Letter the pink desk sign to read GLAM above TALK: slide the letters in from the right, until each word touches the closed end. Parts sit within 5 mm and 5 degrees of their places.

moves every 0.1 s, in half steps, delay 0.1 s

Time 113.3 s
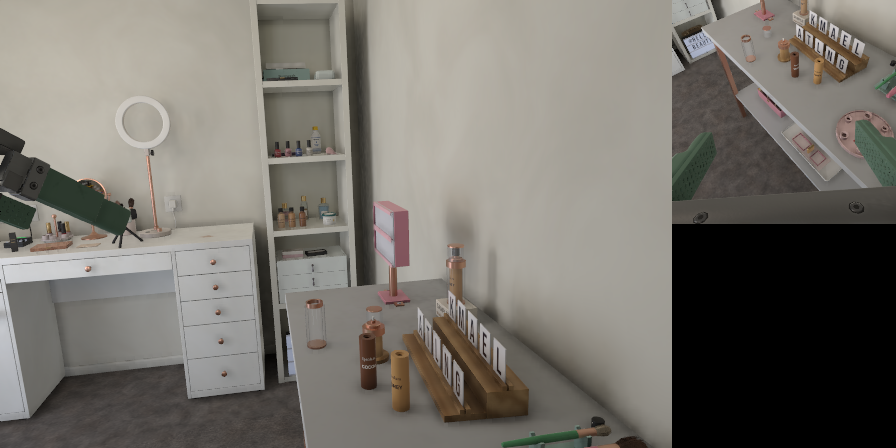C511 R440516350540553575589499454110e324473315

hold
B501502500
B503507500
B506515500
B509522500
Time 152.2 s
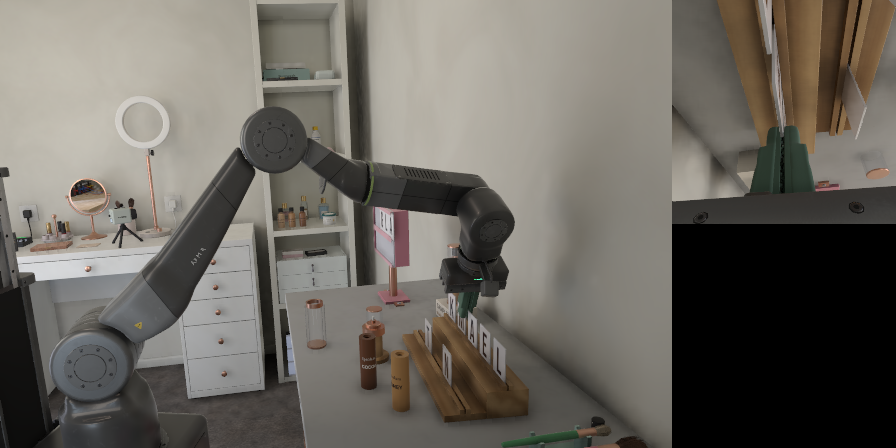C511 R555591476497589545400500494001e470502447

R498440501
R498420504
R492408514
R484408528
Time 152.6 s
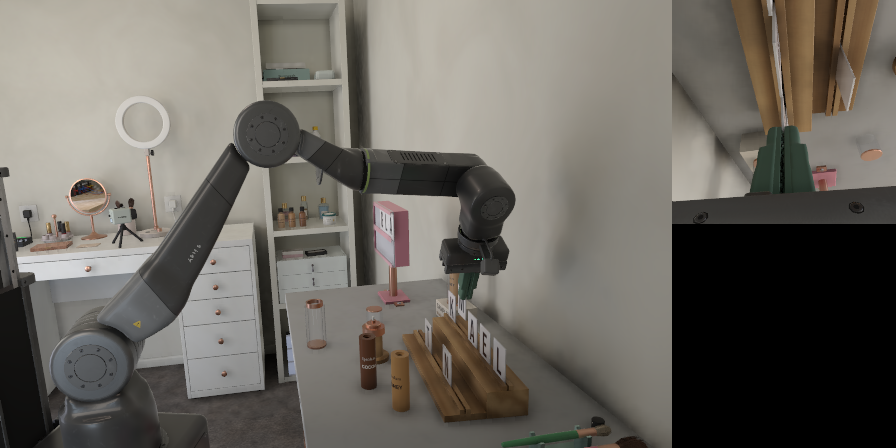C511 R555577476497589545400500494001e465498447

R474422550500498500500
R467440570500496500500
R461460583500496500500
R458474587502496499500
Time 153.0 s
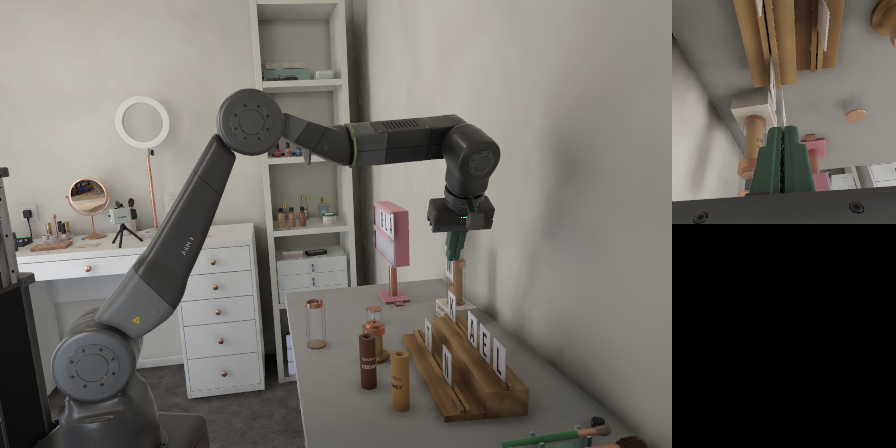C511 R549562489497589545400500492001e459494451

R458480590502494499500
R458482590501494502500
R456482591501496502500
R457482588500496500500
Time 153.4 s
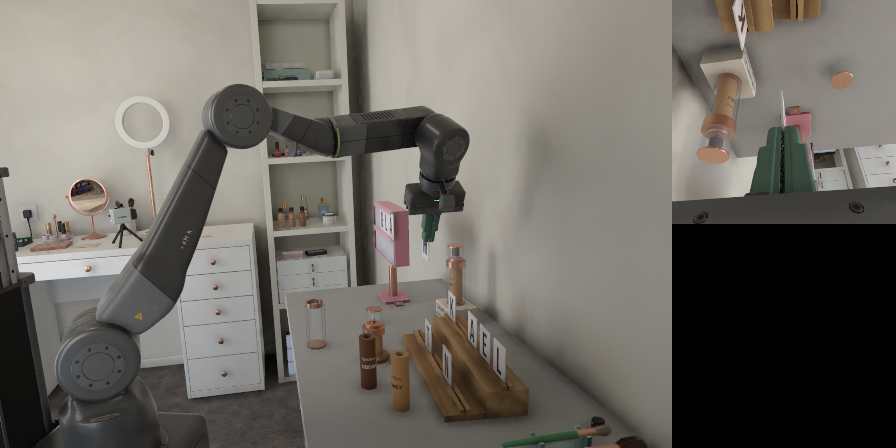C511 R540558508495589545401500489001e453492459

R460484582502496499500
R464488572
R471492554
R481496534500498500500
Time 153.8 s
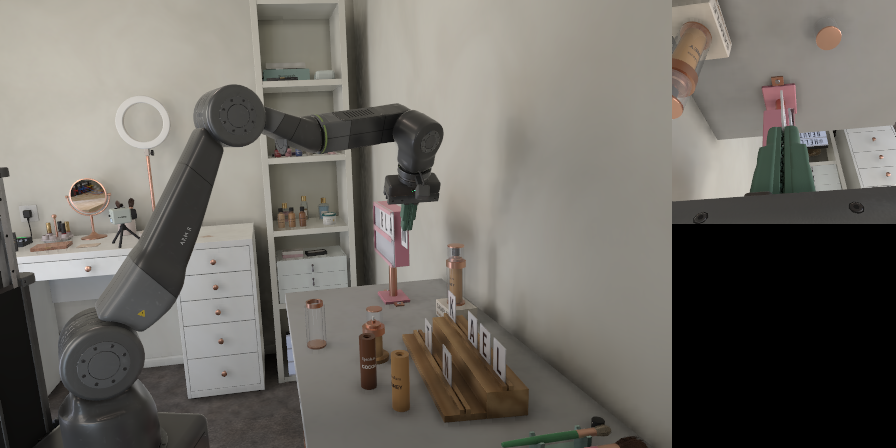C511 R532556525494589545401500487001e449492464

R491498517
hold
hold
hold
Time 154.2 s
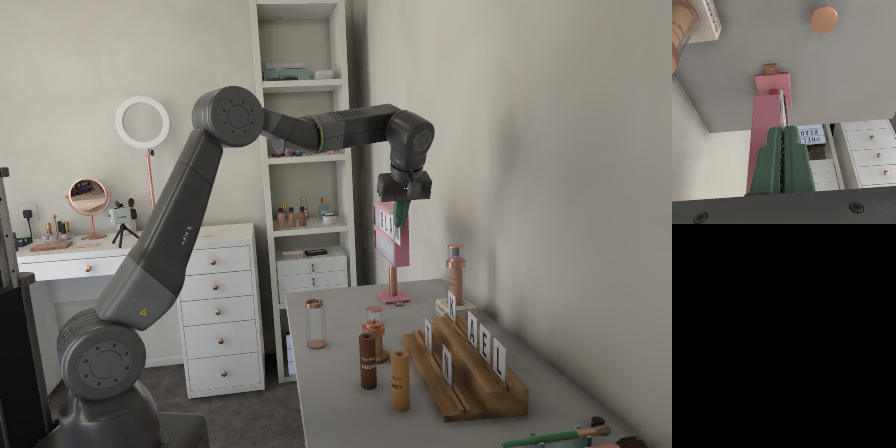C511 R531555529494589545401500486001e449492465

hold
R496498505
R496498514
R495498524
R495498526
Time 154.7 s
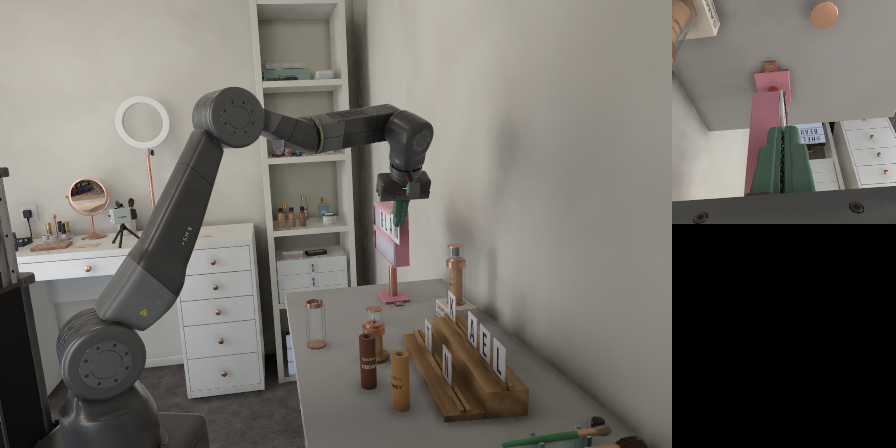C511 R531556532493589545401500486001e450493467

R494496529
R492496530
R492498530
R495498526
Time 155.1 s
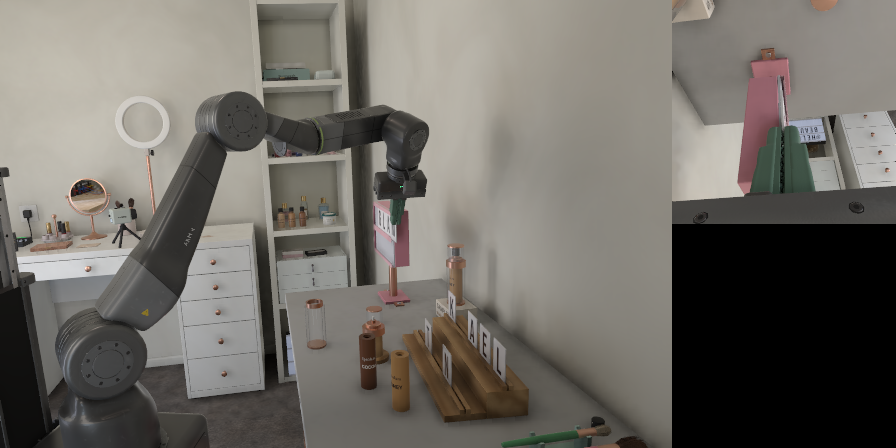C511 R530555538494589545401500486001e450494470

R496498521
R495498515
R495498507
hold
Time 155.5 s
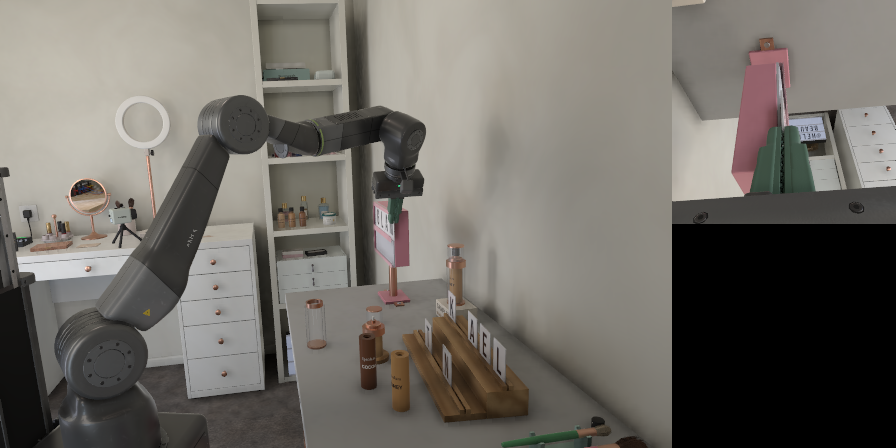C511 R529555542494589545401500486001e450495472

R499498498
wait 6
R498496497500502500513
hold
R496498498
hold
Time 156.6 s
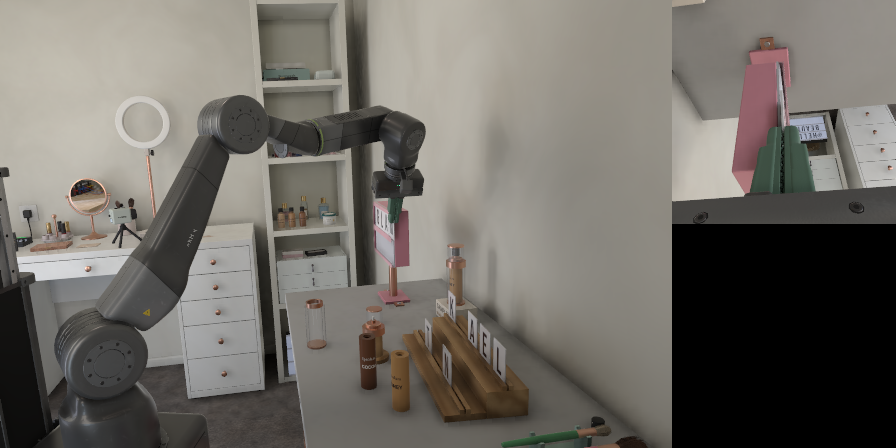C511 R529555542494589545401500487001e450495472

hold
hold
R499498494
R500498484
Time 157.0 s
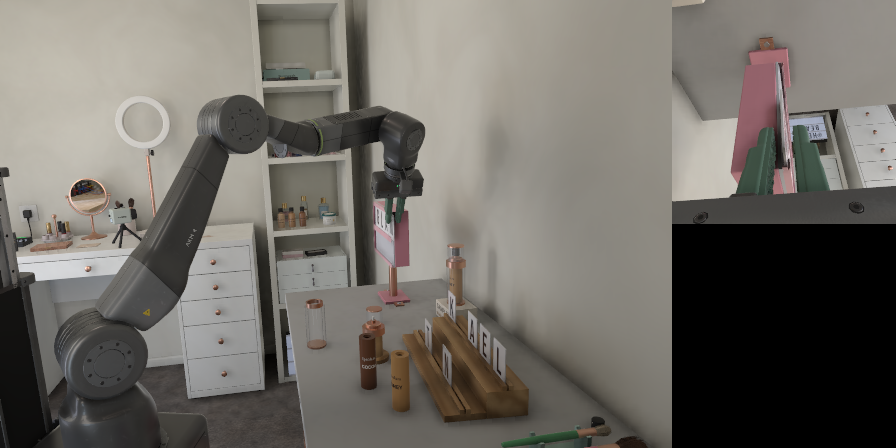C511 R529555542494589545401500487014e450495472

R498498473
R495498468
R488498475499498498500
R479500492497498499500
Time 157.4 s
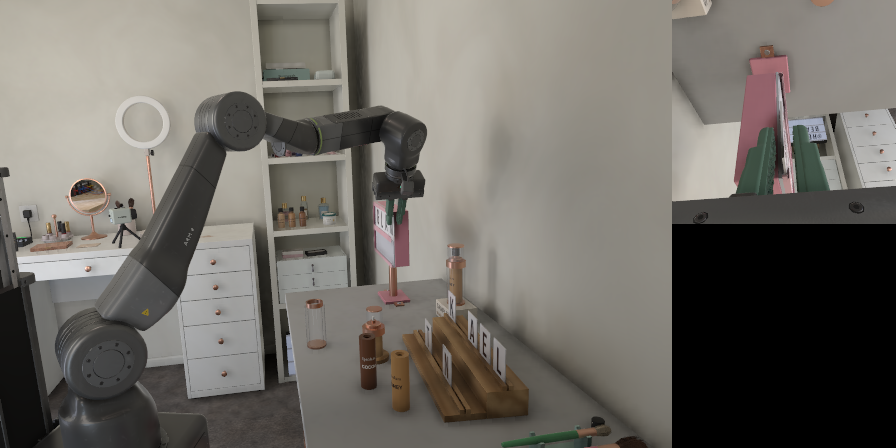C511 R529555537494589545401500487014e448493469

R478500506497500499500
R484500516
R491498519
R495498519498500501500
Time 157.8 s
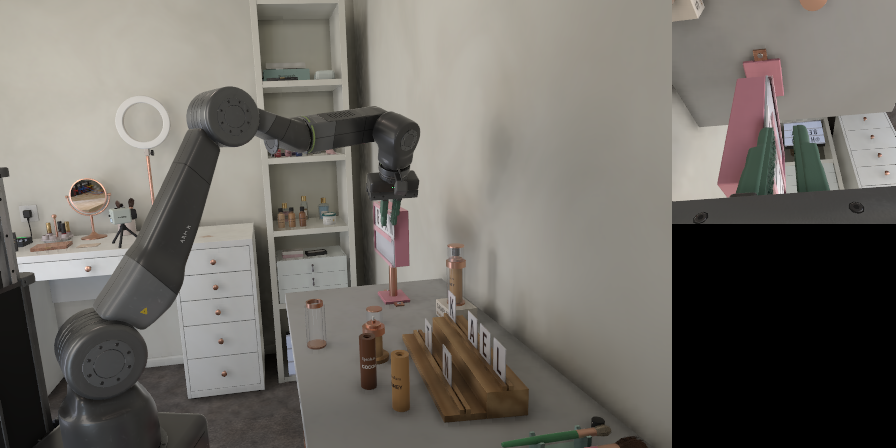C511 R525556538494590544401500486014e447492470

R496498516
R495498515
R496498509499500498500
R498498504
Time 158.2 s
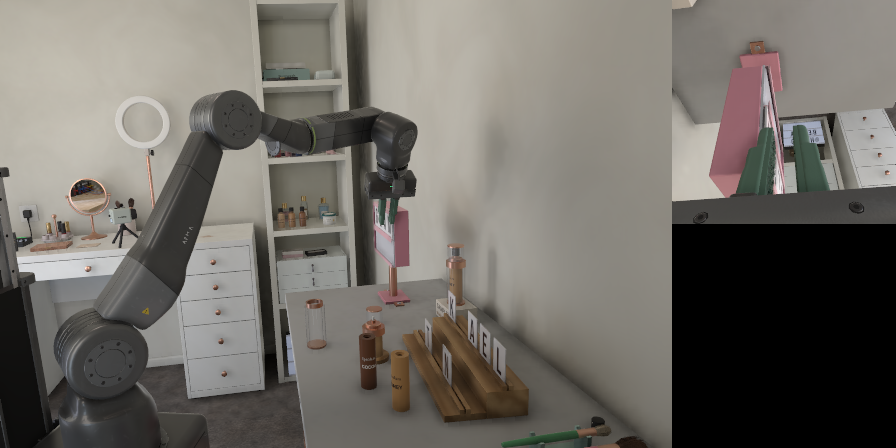C511 R525556542494590543401500486014e447493472

hold
hold
R494498482500500500508
R491498461
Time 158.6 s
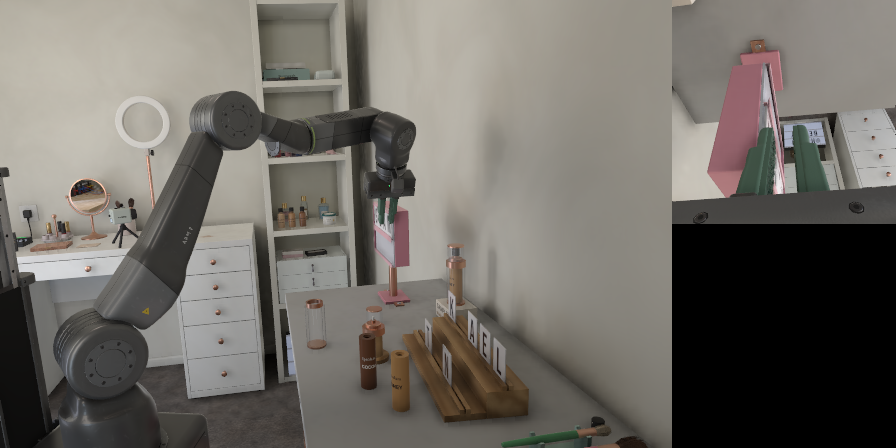C511 R525556542494590542401500486014e447493471

R493502437
R498514418
R508526407
R515534403500502500500
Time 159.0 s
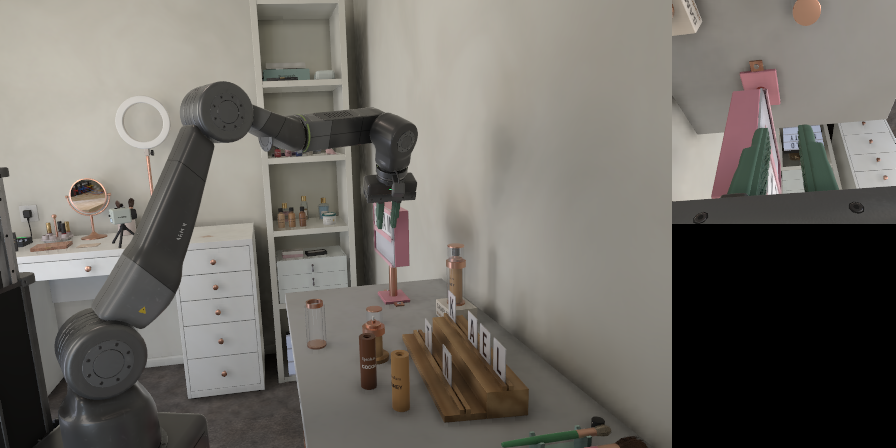C511 R524558528494590543401500487022e444488463

R518540404
R517540402500504500500
R518540404500504500500
R518540404502504499500
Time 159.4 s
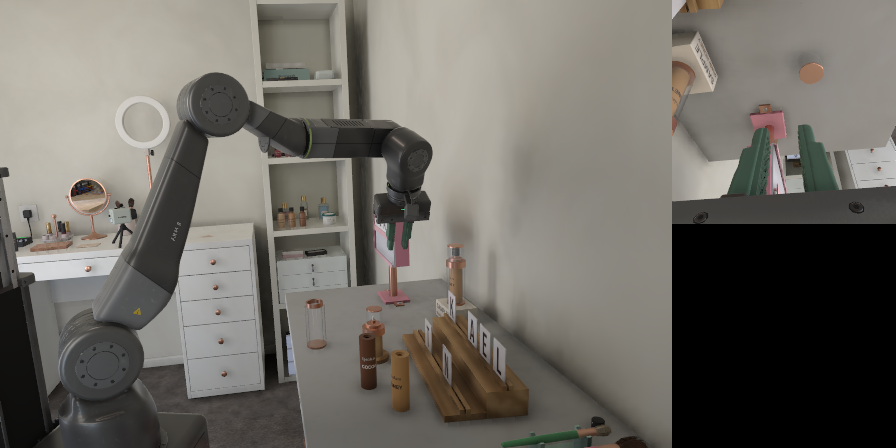C511 R529567508495590543401500489022e446487455

R518540404502504499500
R518540404500506500500
R516542405
R518546408500504500500
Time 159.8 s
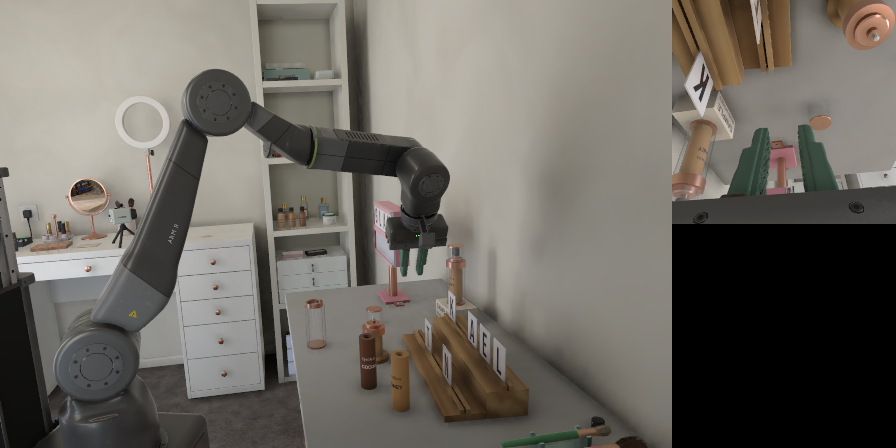C511 R533576487497590544400500492022e450488448

R519552422
R519556438500502500500
R513548460
R507534477
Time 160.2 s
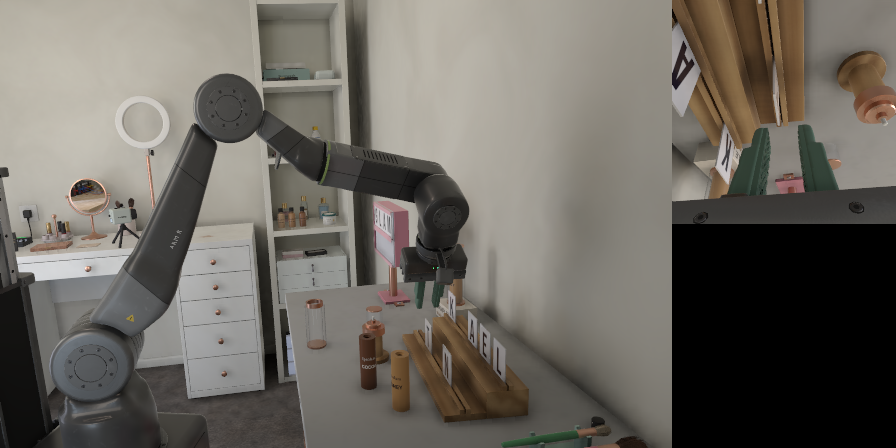C511 R537588472497589545400500494022e457491444

R502516492
hold
hold
R499496498
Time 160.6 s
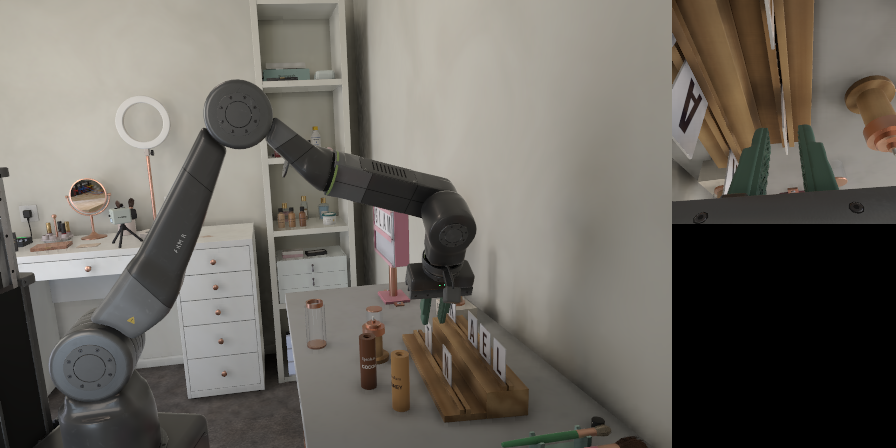C511 R538591470497590544400500494022e458492444

R499498498
R498508504
R496520509
R496528514
R497530515
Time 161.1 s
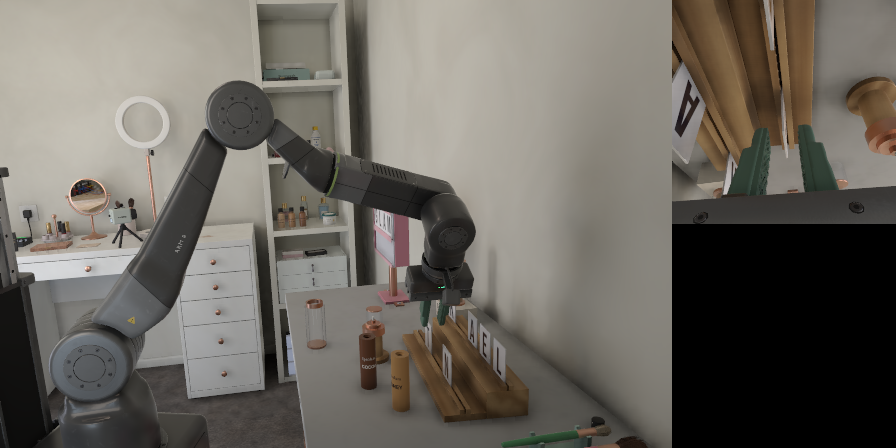C511 R538594471497590544400500494022e459493445

R498528513
R498520508
R498508504
hold
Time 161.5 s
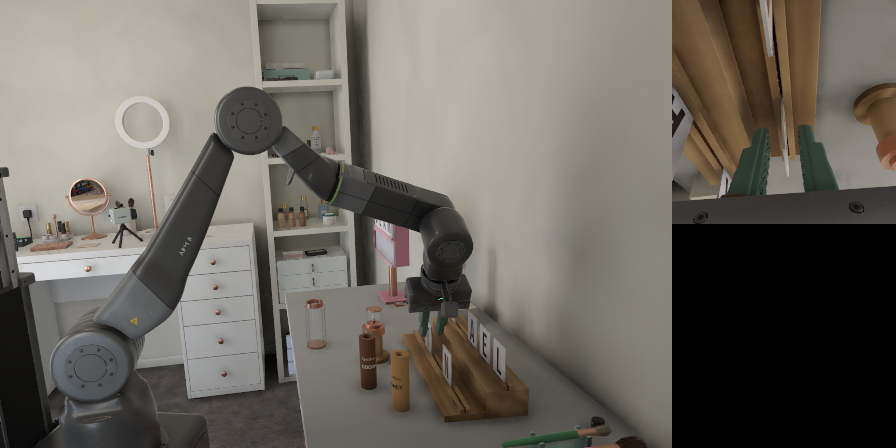C511 R538599474497590544400500494022e461495446

R498498501
R498498501500500500478
hold
R499498498
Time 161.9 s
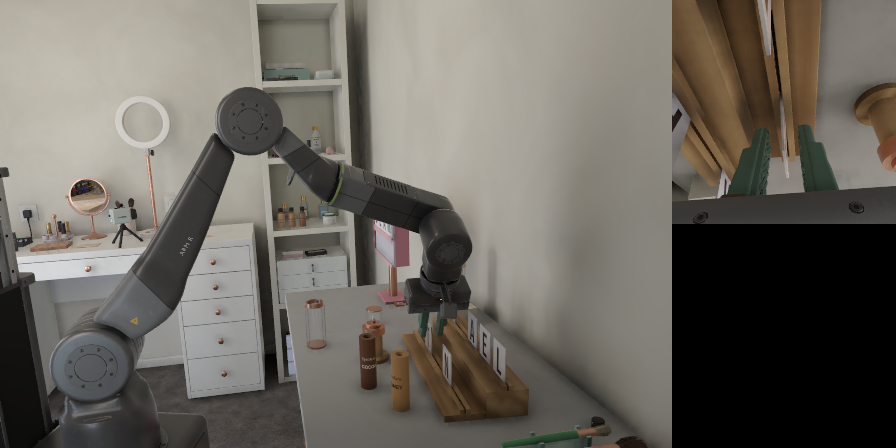C511 R538599474497590544400500494022e461495446

hold
hold
hold
R497488499
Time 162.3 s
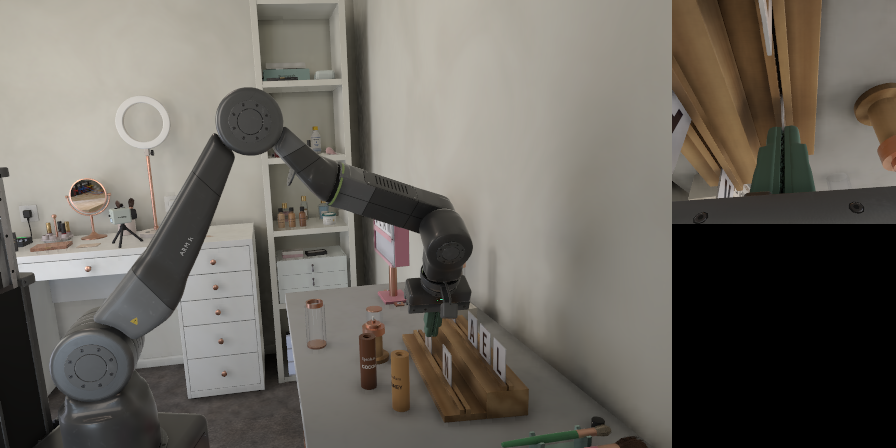C511 R538599474497590544400500494001e461495446

R497470499
R498444501
R497418502
R496404516
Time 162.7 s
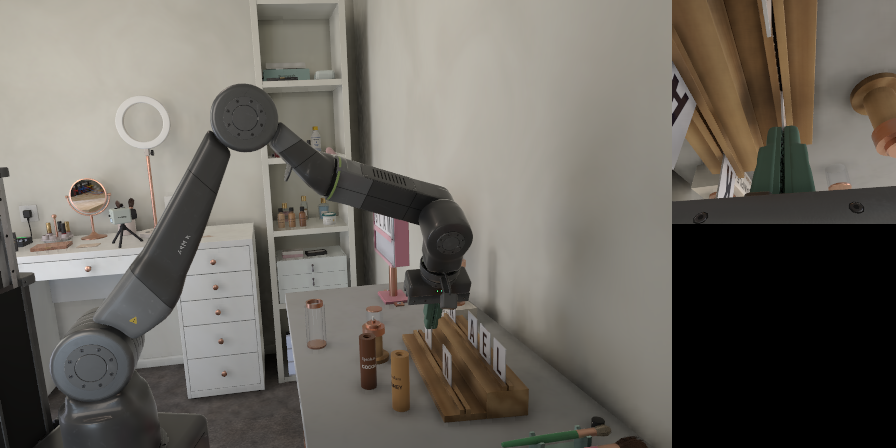C511 R538591474497590544400500494001e457491445

R494404541
R489424569500498500500
R486454591500496500500
R486478606500496500500
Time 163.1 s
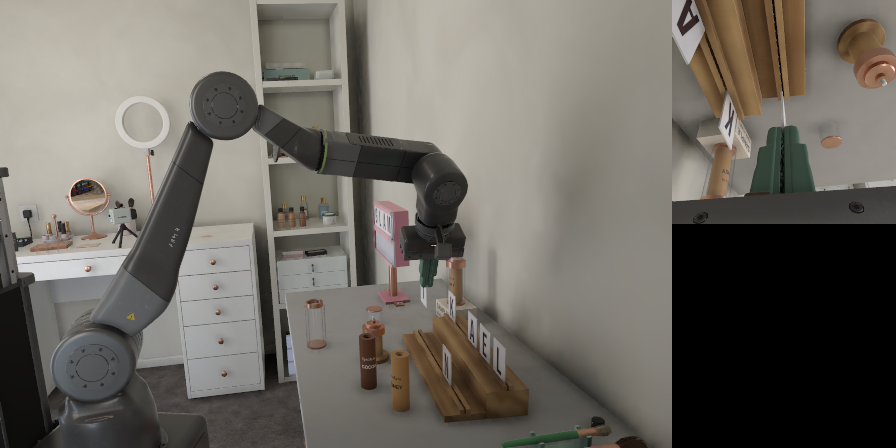C511 R536573485497590544400500493001e451488450

R484492611500494500500
R481496611502494499500
R483498610502494499500
R484498607
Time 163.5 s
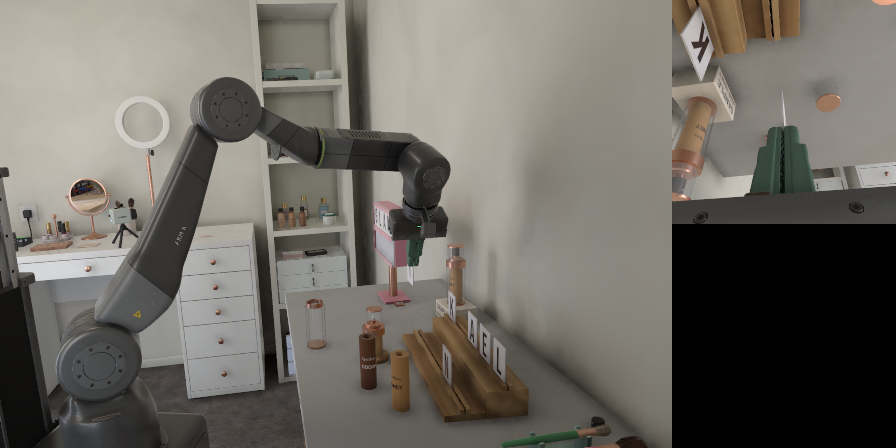C511 R533572509495590544401500489001e451491459

R485500601503496501500
R487502584
R490502559
R494500534
